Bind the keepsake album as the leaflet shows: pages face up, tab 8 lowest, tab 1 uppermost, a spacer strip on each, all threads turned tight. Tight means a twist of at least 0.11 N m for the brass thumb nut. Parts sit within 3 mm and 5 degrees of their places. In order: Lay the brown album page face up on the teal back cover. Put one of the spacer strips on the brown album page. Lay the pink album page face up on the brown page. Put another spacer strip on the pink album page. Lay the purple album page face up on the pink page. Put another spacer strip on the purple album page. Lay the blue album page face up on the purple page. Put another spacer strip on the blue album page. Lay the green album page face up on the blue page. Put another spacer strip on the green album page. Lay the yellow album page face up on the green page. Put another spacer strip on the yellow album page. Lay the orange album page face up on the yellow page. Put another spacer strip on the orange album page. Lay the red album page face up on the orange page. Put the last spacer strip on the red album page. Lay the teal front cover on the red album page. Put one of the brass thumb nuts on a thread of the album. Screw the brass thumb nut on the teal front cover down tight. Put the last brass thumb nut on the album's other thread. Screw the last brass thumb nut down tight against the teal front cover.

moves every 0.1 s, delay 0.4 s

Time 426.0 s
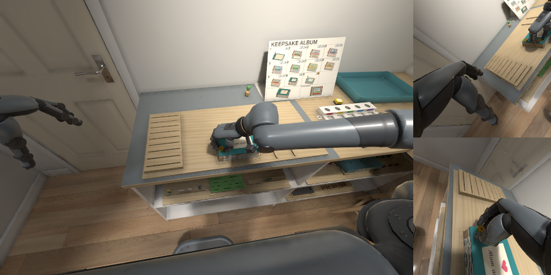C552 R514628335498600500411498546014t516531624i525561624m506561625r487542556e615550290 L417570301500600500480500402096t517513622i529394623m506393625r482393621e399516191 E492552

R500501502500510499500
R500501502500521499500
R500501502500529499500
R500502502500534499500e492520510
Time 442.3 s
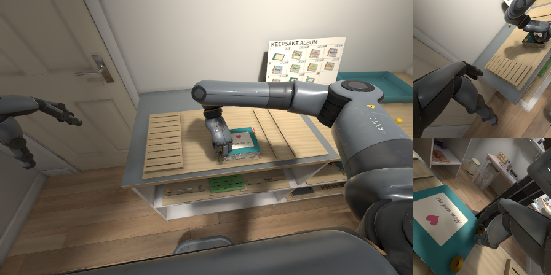C552 R514628336498600500539501408028t516524624i526569625m506569624r487540566e578560318 L417570301500600500480500402096t517513622i529394623m506393625r482393621e399516191 E492552

hold
Rt500505500i499495500m500496500
Rt500504500i499495500m500495500
Rt500502500i499495500
Rt500499500i500499500m500495500
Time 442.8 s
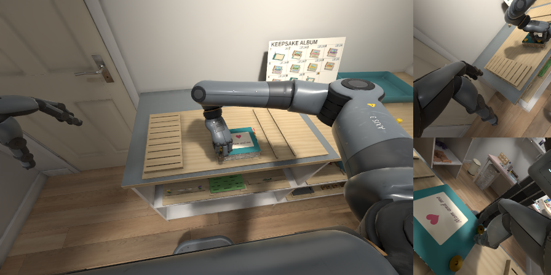C552 R514628336498600500540501408027t516525624i525568625m506568624r487540566e578559318 L417570301500600500480500402096t517513622i529394623m506393625r482393621e399516191 E492552

Rm500495500
Rt500504499i500497499m500500499
Rt501509498i500494499m500499499r500500499
Rr500500497
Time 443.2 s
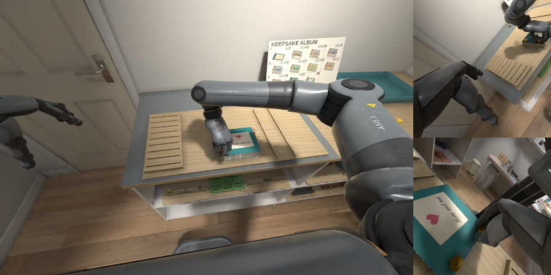C552 R514628336498600500540501408017t517529624i525563625m506563624r487540566e578559318 L417570301500600500480500402096t517513622i529394623m506393625r482393621e399516191 E492552

Rt501508498m500498499
Rt501508498i500494498m500497499r500500497
R500500500r500500497
hold
Rt501509498r500500497
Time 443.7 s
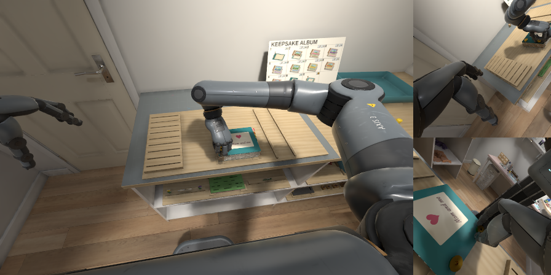C552 R514628336498600500540501408015t517530624i525562625m506562624r487540565e578559318 L417570301500600500480500402096t517513622i529394623m506393625r482393621e399516191 E492552

Rr500500497
Rm500497499
Rr500501498
R500500500500505500500r500501498
R500500500500516500500
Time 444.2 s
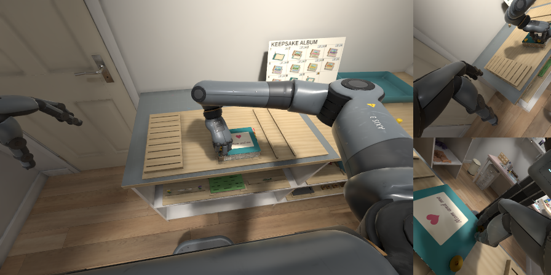C552 R514628336498600500540501408015t517530623i525561625m506561624r487541561e578559318 L417570301500600500480500402096t517513622i529394623m506393625r482393621e399516191 E492552

R500500499499529500500i499493498r500501499
R500500499499541500500t501510498
R500500499499548500500m500496498r500501499e530497486
R500500499499551500500t502511497
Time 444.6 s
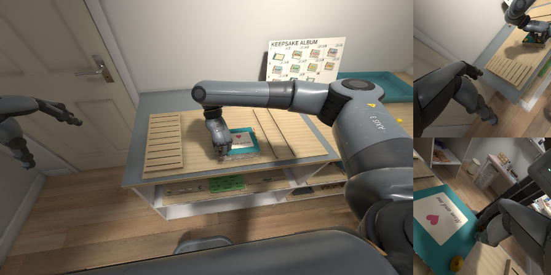C552 R514628336498600500534501406015t517530624i525561625m506561624r487541557e579559317 L417570301500600500480500402096t517513622i529394623m506393625r482393621e399516191 E492552

R499500499499553500500
R499500499499553500500m500497499e538490474
R499500500500550500500
R499501500500545501500
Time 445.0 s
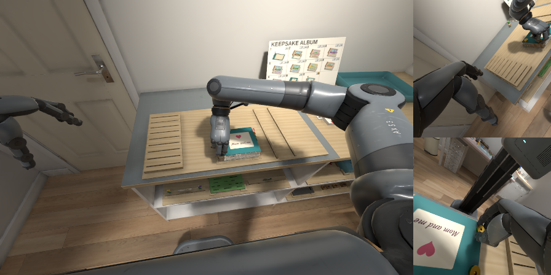C552 R514628335498600500482500402014t516530624i525561625m506561624r486542557e587559314 L417570301500600500480500402096t517513622i529394623m506393625r482393621e399516191 E492552

R499501500500539501500
R499500500499533501500
R500501500499529500500e512489486
R500501501500526500500
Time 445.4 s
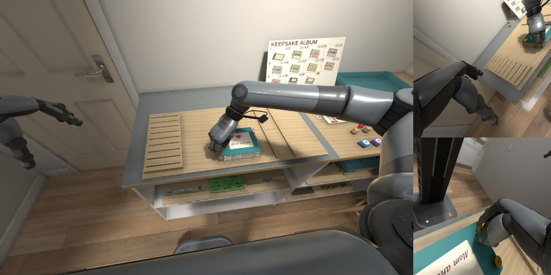C552 R514628335499600500418499443014t516530623i525561625m506561624r486543556e602555304 L417570301500600500480500402096t517513622i529394623m506393625r482393621e399516191 E492552

R500501501500525500500
R500501501500524500500
R500502501500525500500
R500502501500526500500
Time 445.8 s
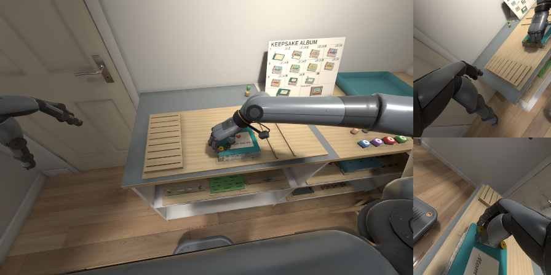C552 R514628335498600500400498491014t516530623i525561625m506561624r486543556e610551296 L417570301500600500480500402096t517513622i529394623m506393625r482393621e399516191 E492552

R500501501500528500500
R500501501500530500500
R500502501500532500500
R500502501500534499500t504511497
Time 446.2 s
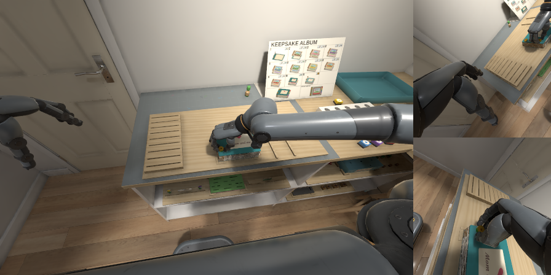C552 R514628336498600500404498528014t516530623i525561625m506560624r486543556e614550291 L417570302500600500480500402096t517513622i529394623m506393625r482393621e399516192 E492552

R500502501499537499500
R500502502499540499500e488527512
R500502502500544499500
R500501501500547499500
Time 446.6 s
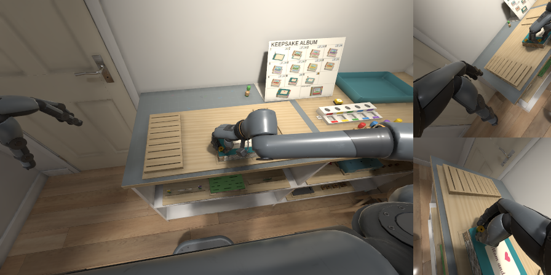C552 R514628335497600500429498570014t516530623i525561625m506561624r486543556e615560288 L417570301500600500480500402096t517513622i529394623m506393625r482393621e399516191 E492552

R500501501500545499500e468532523
R500501501499537498500
R500501501499525498500
R501501500500512498500
